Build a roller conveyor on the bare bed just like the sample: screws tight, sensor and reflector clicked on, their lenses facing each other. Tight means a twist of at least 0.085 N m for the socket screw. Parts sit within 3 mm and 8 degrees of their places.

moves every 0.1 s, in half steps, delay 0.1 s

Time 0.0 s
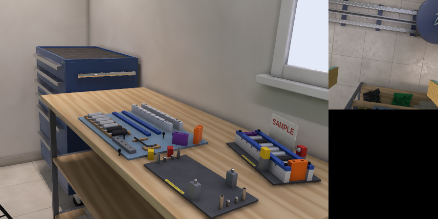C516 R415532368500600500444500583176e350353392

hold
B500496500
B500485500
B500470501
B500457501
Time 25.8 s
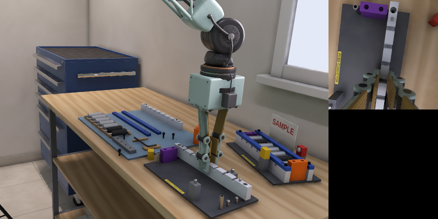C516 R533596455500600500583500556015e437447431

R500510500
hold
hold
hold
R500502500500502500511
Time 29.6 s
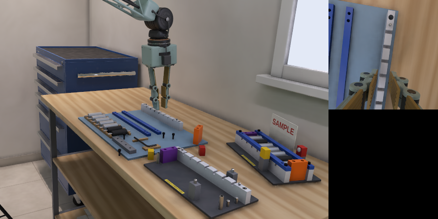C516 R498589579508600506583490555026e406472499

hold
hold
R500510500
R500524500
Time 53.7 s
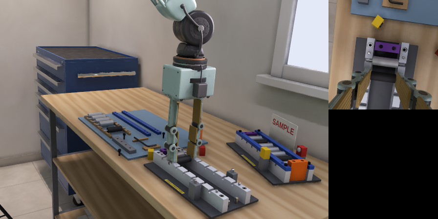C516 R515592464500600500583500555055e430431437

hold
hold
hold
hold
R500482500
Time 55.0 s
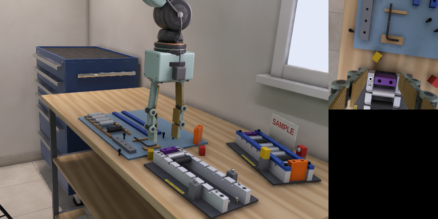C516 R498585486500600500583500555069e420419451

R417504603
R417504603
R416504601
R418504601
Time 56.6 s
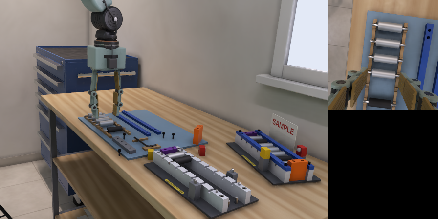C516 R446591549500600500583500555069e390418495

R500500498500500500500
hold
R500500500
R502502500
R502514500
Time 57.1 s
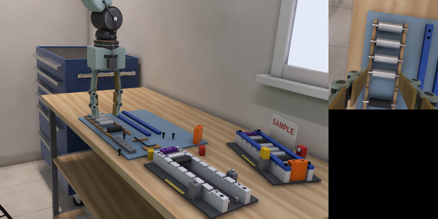C516 R446591549500600500583500555069e390418495

R502526500
R500530502
R500524502
hold
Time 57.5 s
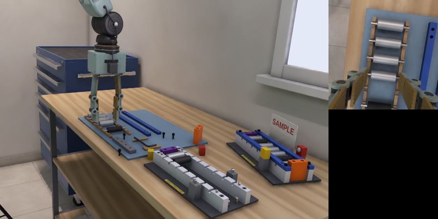C516 R446597549500600500583500555069e392422496

R502502500
hold
R500500500500498500475
hold
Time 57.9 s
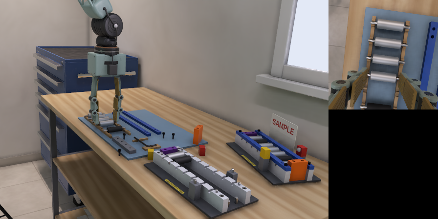C516 R447597549500600500583500555069e392422496

R500500500500500500500
hold
hold
hold
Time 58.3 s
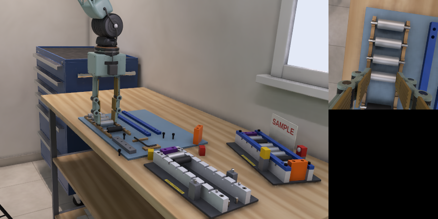C516 R447597549500600500583500556055e392423496

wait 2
R500482500
R503466497
R512456484
R524466469
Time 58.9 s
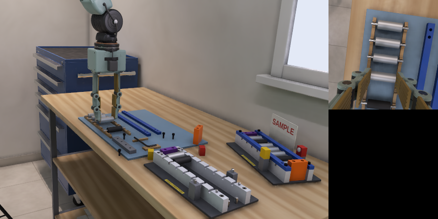C516 R448591548501600500583499556055e391418494

R544478445
R560486422
R574492407
R578492402
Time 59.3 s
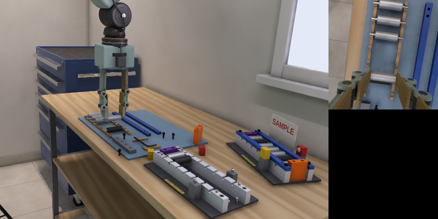C516 R459588533500600500583500556055e398415484

R580490400
R580492400
R580492400
R580492400
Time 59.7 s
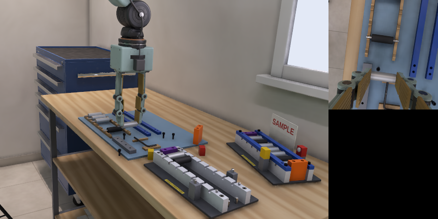C516 R474586515499600501583500556055e406415473

R580492400
R580492400
R578492400
R580492400
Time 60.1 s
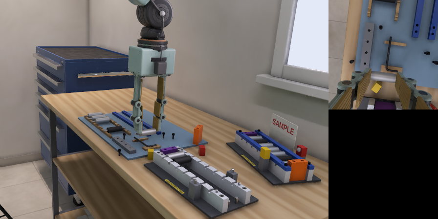C516 R493584491499600501583501556055e417417455

R580492400
R580490400
R579490402
R574494407
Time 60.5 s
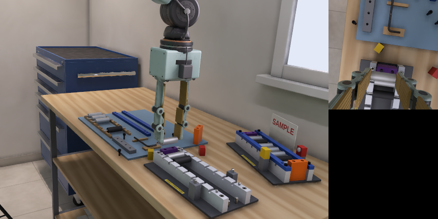C516 R510582470499600501583501556055e425422440

R560506424
R545516443
R526526467
R512528486499500498500
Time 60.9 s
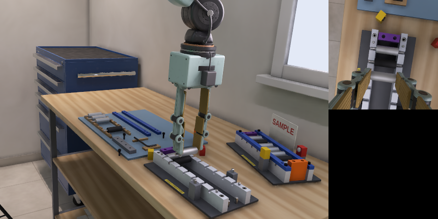C516 R520585457498600501583501556055e431428432

R502516499
hold
hold
hold
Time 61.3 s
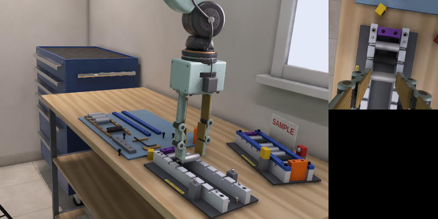C516 R520587457500600500583500556055e431429432

hold
R500508500
R500516500
R500520500
R500516502
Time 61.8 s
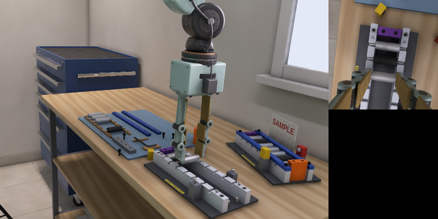C516 R520589457499600500583500556055e432431432

R502514500
R502514500
hold
hold
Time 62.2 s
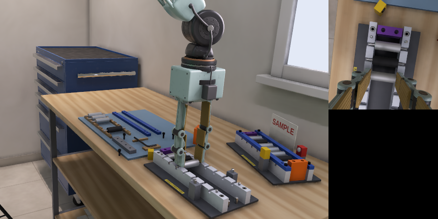C516 R520592457499600500583500556055e432433433

hold
hold
R500500500500500500511
hold
hold
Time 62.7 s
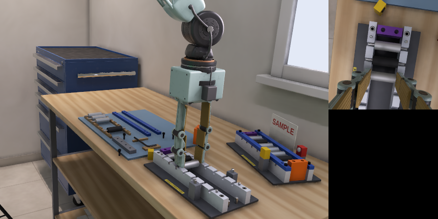C516 R520592457500600500583500556055e432433433

hold
hold
hold
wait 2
R500482502
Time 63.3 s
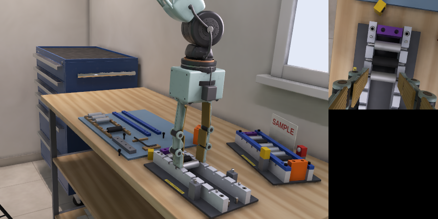C516 R520592457500600500583500556066e432433433

R497464503
R486458517
R471468534500500500503
R452486562500500502503
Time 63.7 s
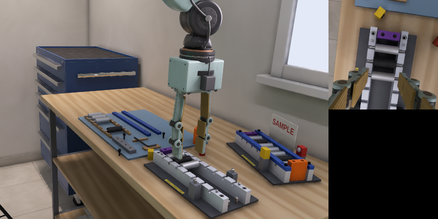C516 R517585460500600501583499555067e429426434

R434494585
R422504598
R417504605
R417502605
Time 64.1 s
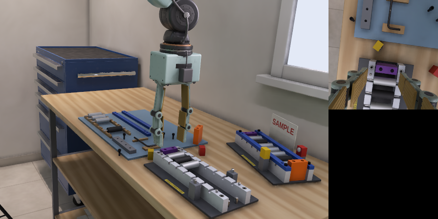C516 R502585480500600500583500555069e422420448

R417504605500500502500
R417504605
R416502607
R416502607
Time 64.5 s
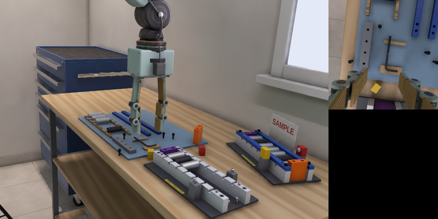C516 R484586502501600499583500555069e412416463

R417504605
R417504605
R417504605
R417504605
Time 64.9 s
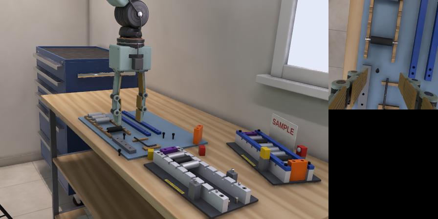C516 R467586525501600499583500555069e402415478

R417504605
R417504605
R420506602
R429506588
